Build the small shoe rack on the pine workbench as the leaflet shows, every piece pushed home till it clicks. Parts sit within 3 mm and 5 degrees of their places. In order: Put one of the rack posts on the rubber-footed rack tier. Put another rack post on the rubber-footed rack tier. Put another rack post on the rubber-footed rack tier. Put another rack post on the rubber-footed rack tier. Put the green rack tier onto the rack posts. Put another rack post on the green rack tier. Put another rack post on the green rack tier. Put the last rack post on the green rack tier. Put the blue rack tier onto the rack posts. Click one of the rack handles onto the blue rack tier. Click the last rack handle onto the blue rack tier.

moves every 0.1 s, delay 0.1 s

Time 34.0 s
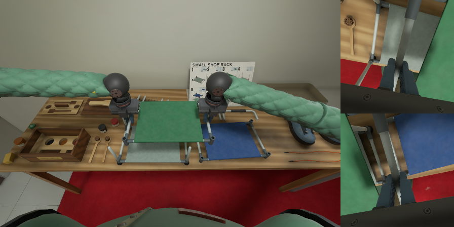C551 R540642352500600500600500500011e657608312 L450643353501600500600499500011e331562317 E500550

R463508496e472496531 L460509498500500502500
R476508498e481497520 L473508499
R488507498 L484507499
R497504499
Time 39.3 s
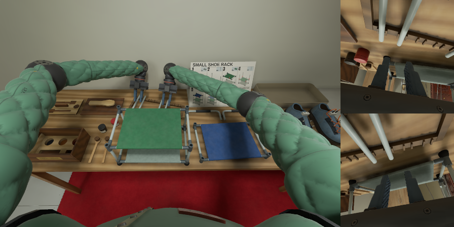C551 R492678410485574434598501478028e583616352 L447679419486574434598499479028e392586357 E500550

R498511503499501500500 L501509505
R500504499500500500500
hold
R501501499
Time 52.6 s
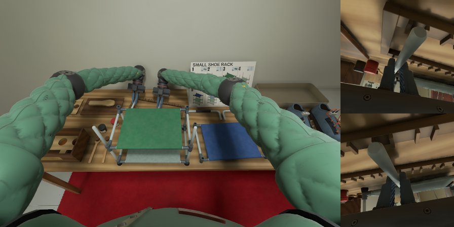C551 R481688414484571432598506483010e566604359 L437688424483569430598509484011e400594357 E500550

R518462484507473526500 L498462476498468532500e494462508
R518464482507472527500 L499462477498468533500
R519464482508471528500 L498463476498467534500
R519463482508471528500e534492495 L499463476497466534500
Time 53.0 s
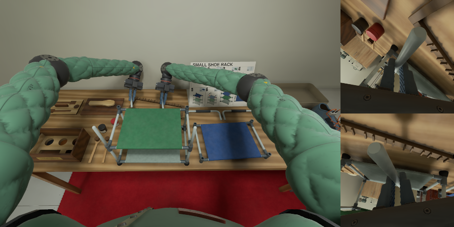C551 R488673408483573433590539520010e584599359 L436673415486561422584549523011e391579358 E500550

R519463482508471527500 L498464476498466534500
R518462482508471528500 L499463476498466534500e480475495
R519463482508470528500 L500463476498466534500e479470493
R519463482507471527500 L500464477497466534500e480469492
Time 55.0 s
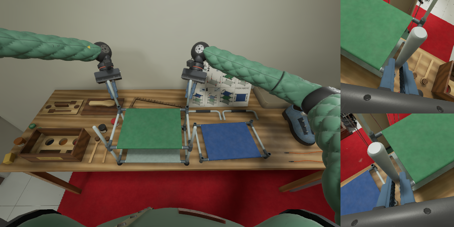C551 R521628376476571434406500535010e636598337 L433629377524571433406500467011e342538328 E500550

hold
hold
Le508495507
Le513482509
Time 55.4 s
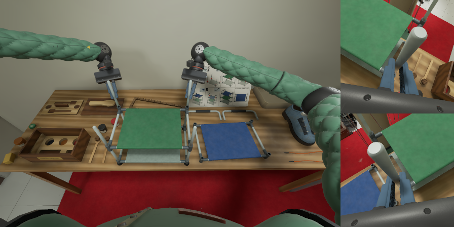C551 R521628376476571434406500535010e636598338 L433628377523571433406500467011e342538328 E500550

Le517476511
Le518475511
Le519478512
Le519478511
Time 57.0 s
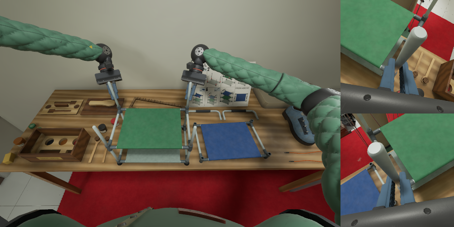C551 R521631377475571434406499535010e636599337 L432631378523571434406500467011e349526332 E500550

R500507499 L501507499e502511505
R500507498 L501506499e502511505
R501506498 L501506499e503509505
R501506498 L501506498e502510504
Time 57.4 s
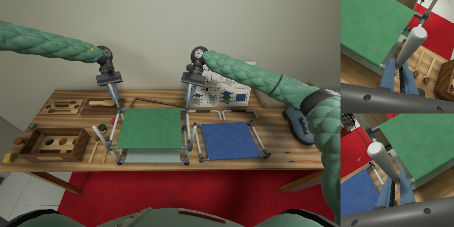C551 R521634377475571434406499535010e636600337 L432634378523571434406500467011e348530332 E500550

R500507498 L501506498e502510504
R500507498 L501506498e501512504
R500506498 L501506498
R500507498 L501507498
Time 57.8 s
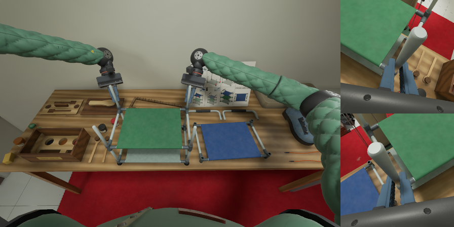C551 R521636377475571434406499535010e636601336 L432636378523571434406500467011e347533332 E500550

R500508498
L501507498
R500507497 L501507497
hold
R500507497500500500510 L501506497501500500510
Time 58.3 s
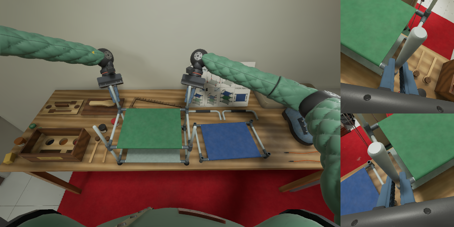C551 R521637377475571434406499535010e635602337 L432636379523571434406500467011e347534333 E500550

R500504498500500500509 L501504498501500500509e499510501
R500501498500500500515 L501499499500500500506e498511500
R500497499 L500494500
R501496499 L500496498
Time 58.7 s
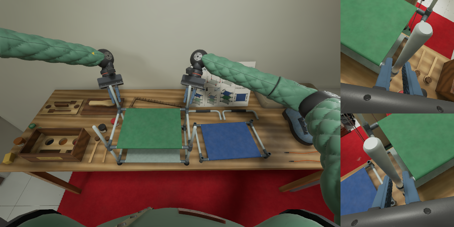C551 R521637377475571434406500535019e635602336 L432637378523571434406500467020e346536331 E500550

hold
L500500499
R502499503 L499499505e502510504
R504498507 L497496512e501516504
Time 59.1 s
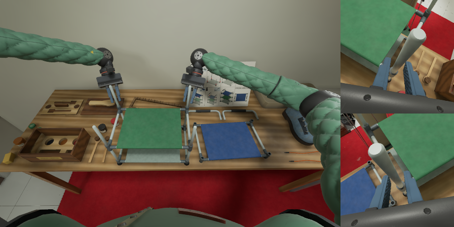C551 R521636377475571434406499535025e635601337 L432635378523571434406500467025e345536331 E500550

R507495515 L493488520500503499500e506512508
R510493522500501500500 L493477525500508497503e513500512
R515494522500504498500 L498463521501516494500
R521499516500509496505 L505454511500524491500
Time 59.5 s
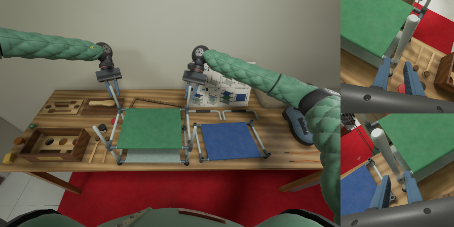C551 R524634383475571434406499535025e635599338 L430631386522571433404502471025e346539332 E500550

R526505506500515494500 L514450499500530488500
R530512497499519492500e526496481 L524452490500535486500e524486518
R532516491499522491500 L535465484500536486500e530488522
R533517490499524490500 L545480482500536487500
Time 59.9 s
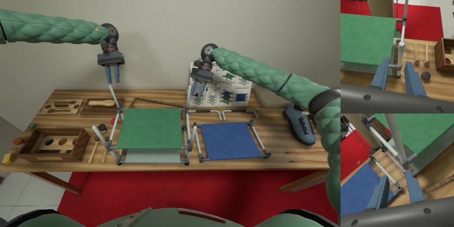C551 R533636386469573439415507552030e642597332 L434611387504569428402518511028e352533336 E500550

R533519490498524490500 L552494481500536487500
R532518490498524491500 L555501481500536486500e544504531
R532518490499525490500 L558505480499536485500e553491531
R533518489499524490500 L557505480500536486500e553490528
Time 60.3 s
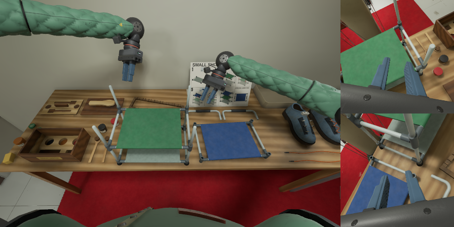C551 R546643383460576450440519577030e656596319 L455606380481571432427535558028e366531347 E500550

R533518489499524490500 L558506480500536486500e554492526
R533518489498525490500 L558506481500536485500e556489523
R533518490498525490500 L558506482500536485500e557491521
R533518490498525490500 L558506481500537485500e552502519
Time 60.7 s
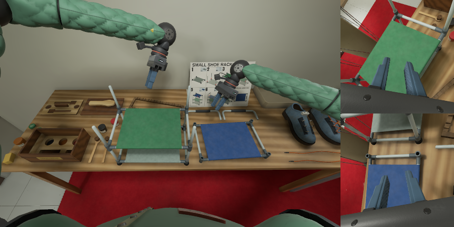C551 R560650379456582463473527592030e668592305 L478608373464576446473546584028e387526357 E500550

R533518490499524489500 L559507482500536485500e550511518
R533518489499524489500 L557508483500535486500e546511515
R534518489499524489500 L557513483501536485500e547515514
R534518490499524490500 L555520484501536485500e543519512
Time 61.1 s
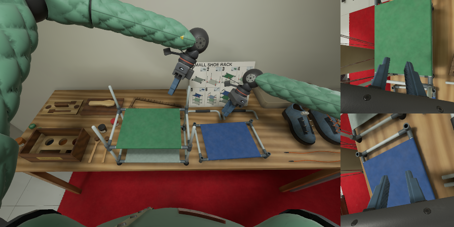C551 R574658375458587477511531594030e677588292 L503611366457584467528547584028e407527364 E500550

R534518489498524490500 L552530484500536485500e540525511
R534518489498524490500 L548537486500535486500
R535518489499525490500 L547543487500536485500
R535518489499524489500 L547545487500536485500
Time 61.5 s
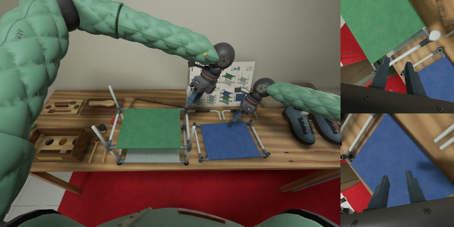C551 R588665371464593488547529583030e682583281 L525622360464592488574536557028e423536368 E500550

R535518489498524489500 L541547488500533486500
R534517489499524490500 L533549489501527488500
R535517488499524490500 L518555492501518492500e514535502
R535517487499524490500 L506560494500510495500e510536500
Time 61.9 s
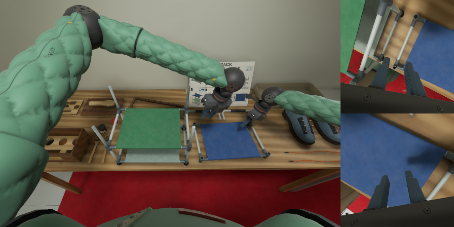C551 R603673367476597497577521561030e686580272 L542641355480598502597520515028e434550370 E500550

R535517488498524490500 L495563498500504497500
R536517489498525489500 L491564499
R532517489499523490500 L489559499e496547496
R529514489499520491500 L490553499e498544495
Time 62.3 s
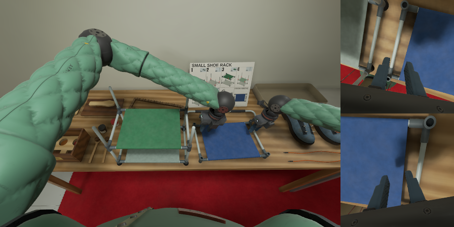C551 R618681362489599500595510529030e688577265 L543667354484599503599516506028e436566370 E500550

R523510491499515493500 L491542499
R514505494499509496500 L495524500
R506504496500505498500 L497512499
hold
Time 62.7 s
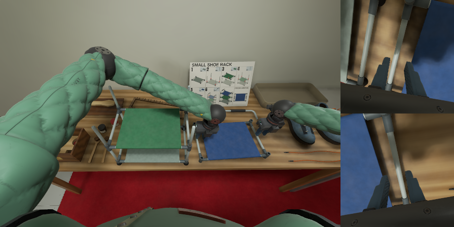C551 R628684359499600500600501507030e689576262 L540683354484599503599515506028e435578368 E500550

L499501499
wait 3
L498500499
R498499500
hold
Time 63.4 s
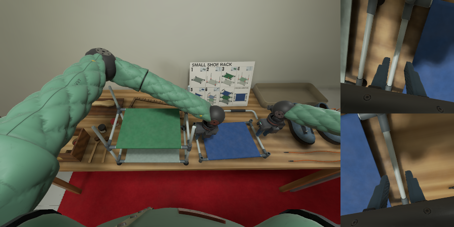C551 R628685359500600500600500506030e689576262 L540684354485599503599515506028e435578368 E500550

hold
R499500499
hold
R499502499 L498502499
R499507499 L497508499
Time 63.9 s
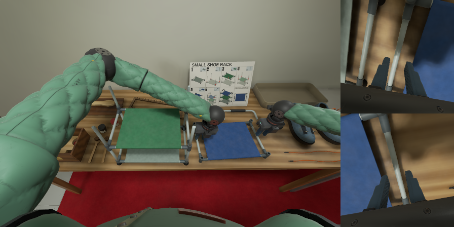C551 R628684359500600500600500506030e689576262 L540684354485599503599515506028e434578368 E500550

R499514499 L496515499
R499520499 L496521499
R499522500e496509511 L496522499
R499519500500499499500 L496519499
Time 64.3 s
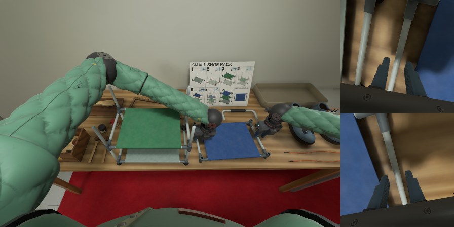C551 R628691359500600500600500506030e689578264 L538691354484599503599515506028e434582368 E500550

R499514500500499499470 L496514499500500500472
hold
L499502499
hold
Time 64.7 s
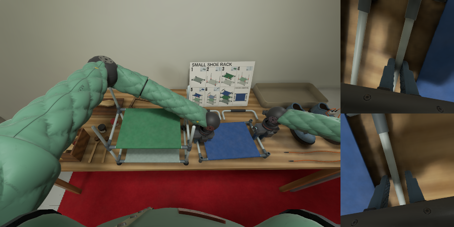C551 R628696359500600500600500507018e688580266 L537695354484599503599516506011e434585367 E500550

hold
hold
R501498499 L498499499
R501495499 L499495499
R502487499 L500487500
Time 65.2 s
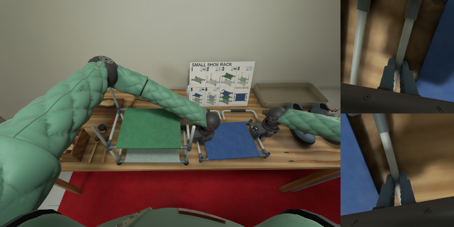C551 R628695359500600500600500507011e688580266 L538695354484599503599515506011e434585367 E500550

R505475499 L501475500
R508462500 L503463499
R510452500 L504452499
R510443500 L505443500
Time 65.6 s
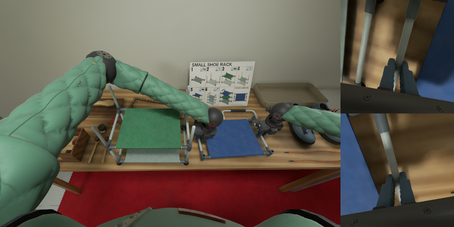C551 R629686359500600500600500507011e689576263 L539686354484599503599515506011e434579368 E500550

R507439499 L503440500
R503438499 L499439499
R498437500 L495438499
R495437500 L493437499
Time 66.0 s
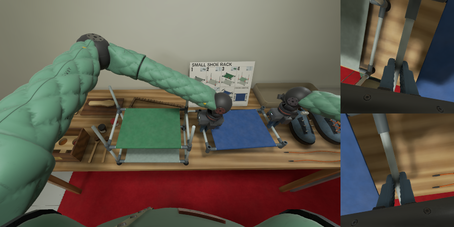C551 R631662359500600500600500507011e691567256 L541662354484599504599515506011e432565370 E500550

R493436499 L490436499
R492437498 L490437498
R492437498 L490437498e488461497
R492437499 L490438498
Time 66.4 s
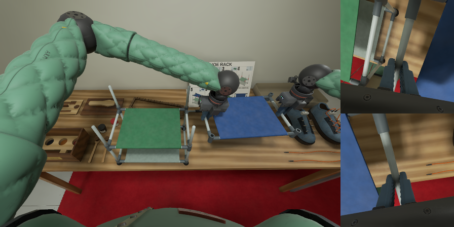C551 R629636359500600500600500506011e692562252 L538636354484599504599515506011e426550370 E500550

R492437499 L489437498
R487441498 L485442498
R479451497e498498517 L476451498
R468465497500501499500e497501524 L465466498500501500500
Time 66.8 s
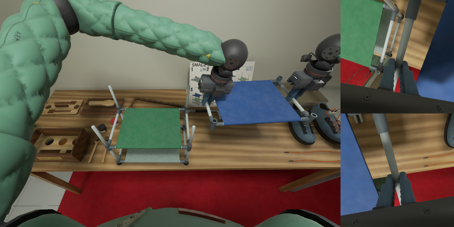C551 R624611359500600500600500506011e692559253 L534611354484599504599515506011e420535368 E500550

R453479496 L451479498
R444491495500501499500 L441492498499501500500
R439497495 L436498498499501500500e440500482
R437499495501501500500 L435499498499501501500e438498478
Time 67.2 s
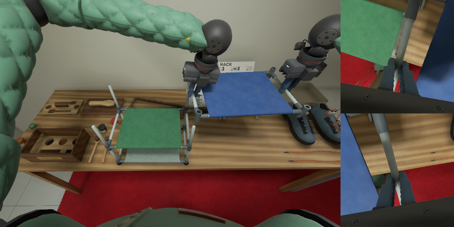C551 R607601358500600500600500505011e690561265 L517601353485599504599515505011e401530363 E500550

R436501494 L434500497500501501500e437501474
R438501493500501500500 L435501497499501501500e438505471
R436500493500501500500 L434500497499501501500e437505467
R436500494 L434500498e438506463
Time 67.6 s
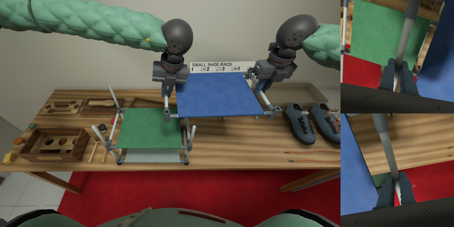C551 R582601356500600500600500503011e684567285 L492600353485599505599515503011e375529352 E500550

R436500494501501500500e465511560 L434501498500501500500e439508458
R437500494e462510560 L434501498e441509455
R437500494501501500500e457509559 L434500497499501501500e443509451
R437500494e453509558 L435501497499501501500e446510448
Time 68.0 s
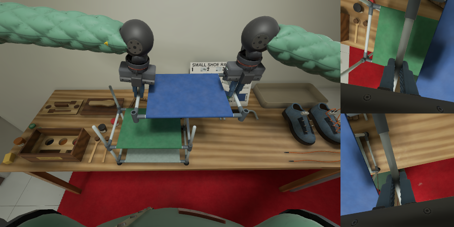C551 R556601354500600500600500501011e671572309 L466601353485599505599515501011e350532335 E500550

R439502494500501500500e454495554 L437502498e451512447
R444504494e457489547 L442504498e458512450
R454507495 L452507498500500501500e467513458
R467508496501500500500 L465509498e478511470
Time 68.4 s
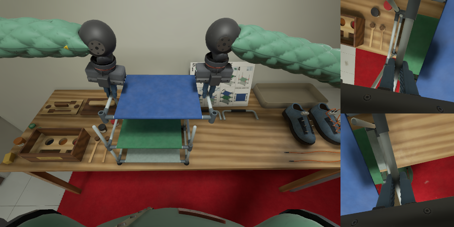C551 R532602352500600499600500499011e653570331 L441601352485599505599515499011e330537313 E500550

R480508498 L478509499e486506481
R491506499 L489506499e496503493
hold
hold
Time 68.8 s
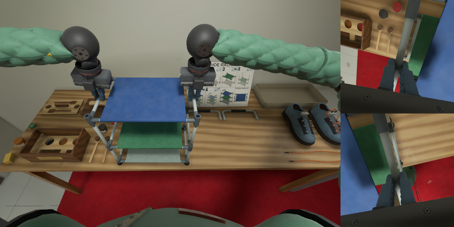C551 R522605351501600499600499499011e644572339 L431605352485599505599515499011e323540303 E500550

hold
R502501498 L500501499
R502503498 L500504499
R503505498 L501506499
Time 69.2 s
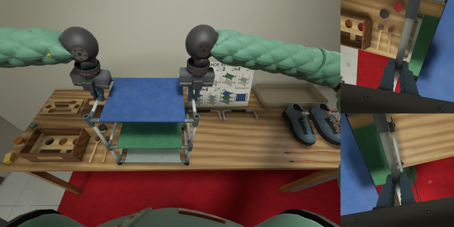C551 R521605351500600500600500499011e644572339 L431605352485599505599515499011e322540303 E500550

R504506498 L502506499
R504506499 L502506499499500501500
R503506499 L501506499
R502506499 L500507499
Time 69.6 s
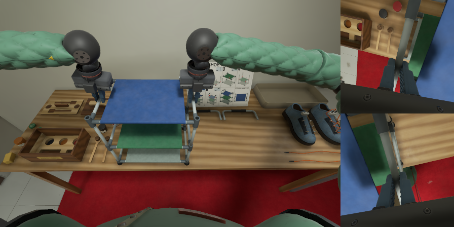C551 R522607351500600499600500499011e644574339 L431607352485599505599515499011e323541304 E500550

R502506499 L500507499
R502506499 L500507499
R502506499 L500506499
R502506499 L500506499
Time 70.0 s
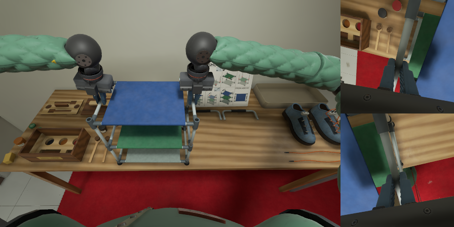C551 R522610351501600499600499499011e645575338 L431609352485599505599515499011e323542304 E500550

R502507499 L500506499
R502507498 L500507499
R502506498 L500507499
R502506499 L500507499
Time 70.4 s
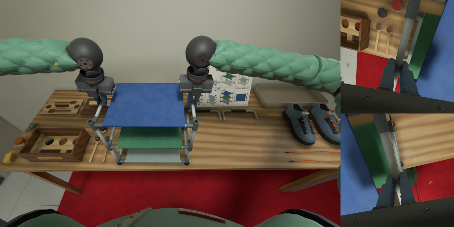C551 R522612351500600499600500499011e645577338 L431612352485599505599515499011e323543304 E500550

R502506499 L499506499
R502507499 L499507499
hold
hold
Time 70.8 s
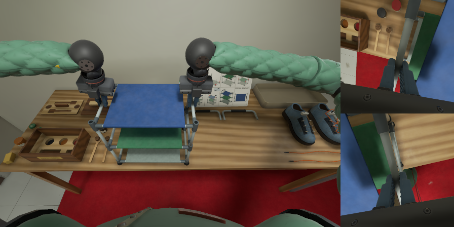C551 R522613351500600500600500499011e645577338 L431613352485599505599515499011e323544305 E500550

R501503499500500500515 L500503499500500501513
R501500499500500500521 L501500499500500501519
hold
R500500498 L502499499500500500500
L502499498
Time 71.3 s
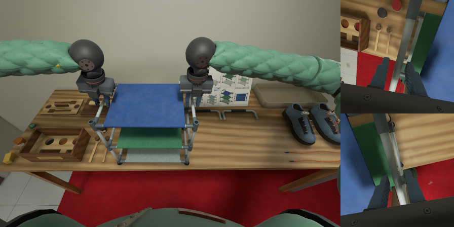C551 R522613351500600499600500499032e645577338 L431613352484599505599516499030e323544305 E500550

R500498498 L501499498
R501491499 L501496498
R502482501 L502493499
R506473508500496500500 L503486499
